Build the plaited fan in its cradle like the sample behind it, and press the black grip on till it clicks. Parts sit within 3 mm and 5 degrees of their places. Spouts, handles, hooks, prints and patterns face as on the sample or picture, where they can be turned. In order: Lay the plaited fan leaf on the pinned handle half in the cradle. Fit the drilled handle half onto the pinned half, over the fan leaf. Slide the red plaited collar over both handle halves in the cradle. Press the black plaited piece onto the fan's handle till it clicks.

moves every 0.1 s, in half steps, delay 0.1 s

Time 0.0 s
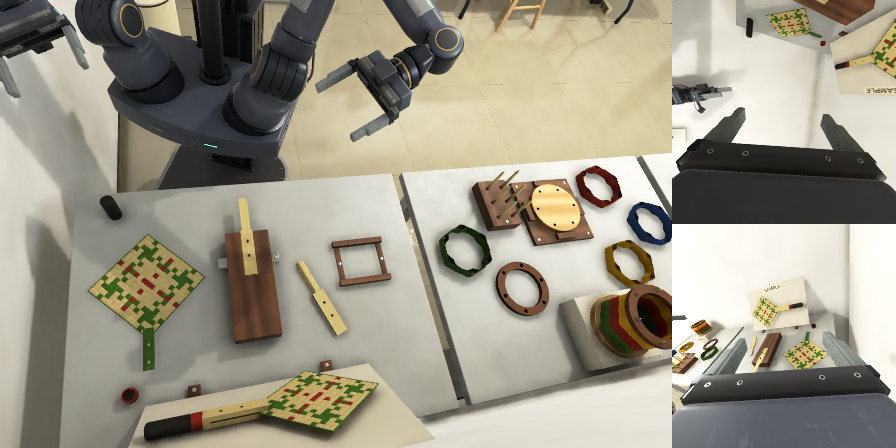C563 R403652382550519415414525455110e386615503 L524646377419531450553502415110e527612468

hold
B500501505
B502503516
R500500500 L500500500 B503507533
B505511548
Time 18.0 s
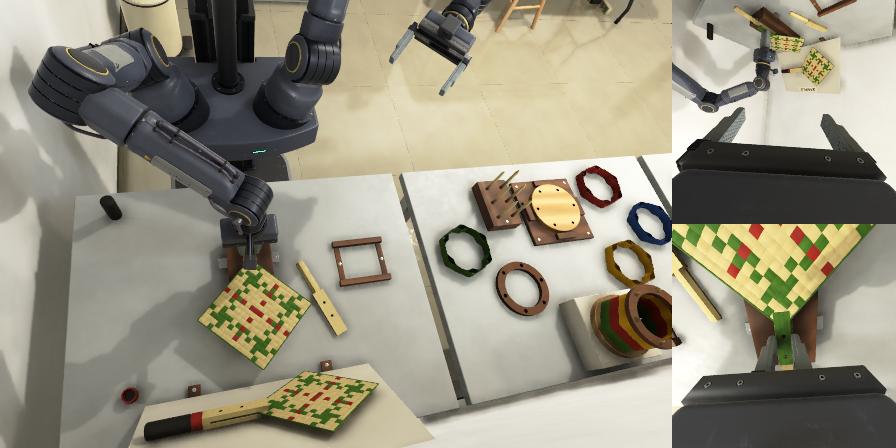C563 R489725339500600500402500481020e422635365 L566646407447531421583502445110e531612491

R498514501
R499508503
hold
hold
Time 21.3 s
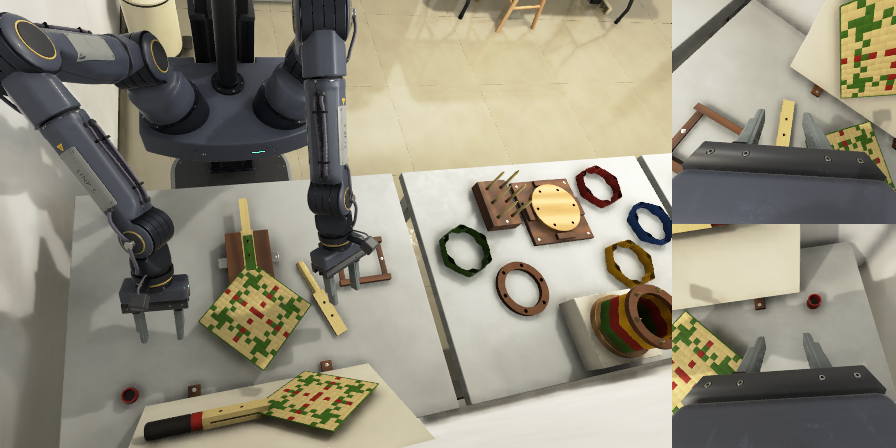C563 R451719286507578438401499487053e403630372 L542715311529577443420487442054e512618402

R444504426470502496500e486532478 L496538480506508485500
R458514443477502496500e477540474 L500532491503504494500
R475522466485502497500 L500522500
R490522485 L501510502
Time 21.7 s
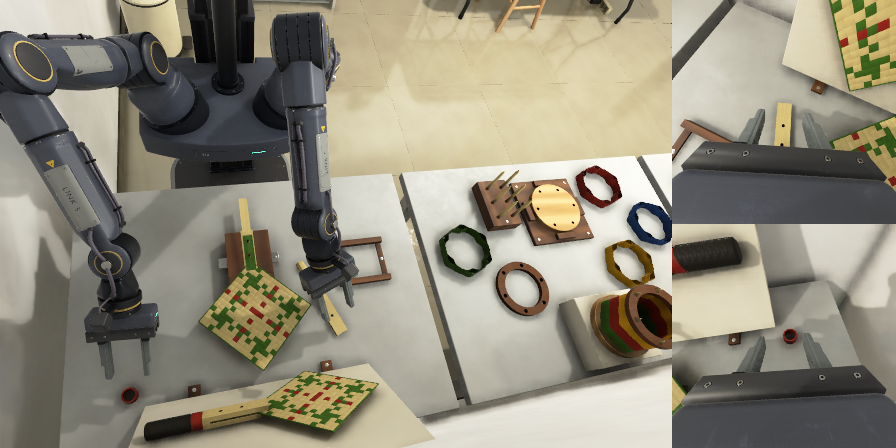C563 R439721270509564424401500489053e400636368 L540723305534577446415500447054e506626394

R496518497
hold
hold
hold
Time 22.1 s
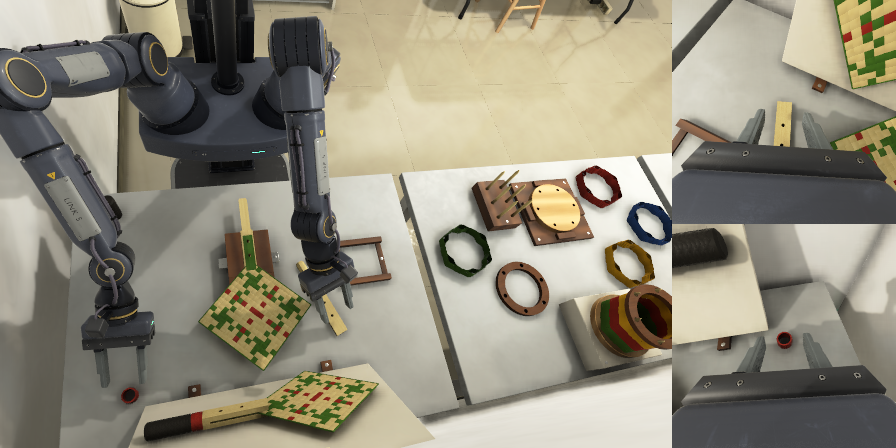C563 R438724268509561422401500489053e397640365 L540724305534577446415500447054e506626393

R501500502
hold
L502498504
hold
hold
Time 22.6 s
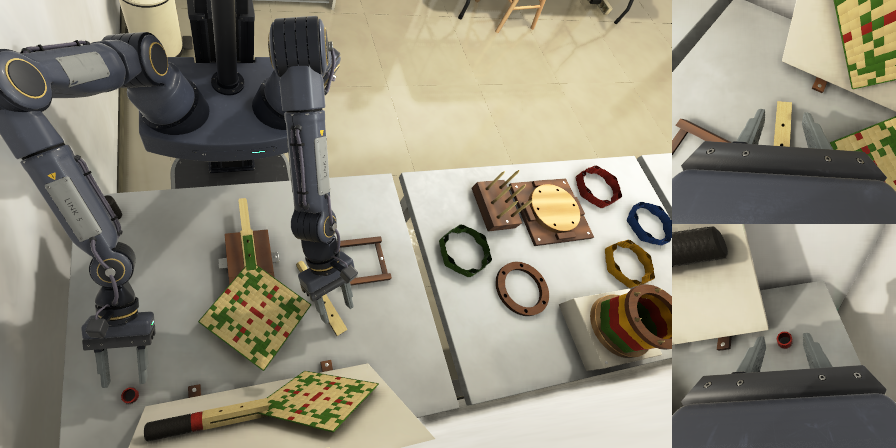C563 R438725268509561422401500489053e397640365 L540724305534577446415500447054e506626393

hold
L504510498
L507522492
L510540485
L509548484
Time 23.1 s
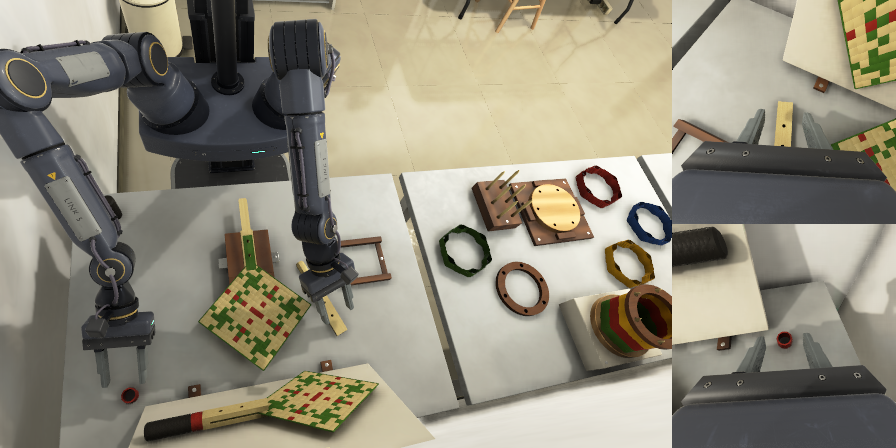C563 R438725268509561422401500489053e397640365 L541726304534577446415500447054e506628392

L506544490
L503530496
L501512502
L502504504
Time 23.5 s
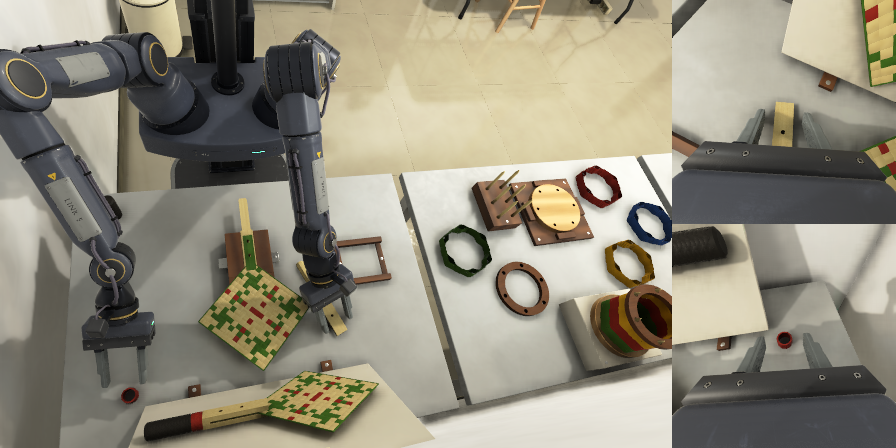C563 R438725268509561422401500489053e397640365 L542735302534577446415500447054e504635386

hold
L501500502500500500460
L501500502500500500460
L501500502500500500460
hold
L502498504500500500460
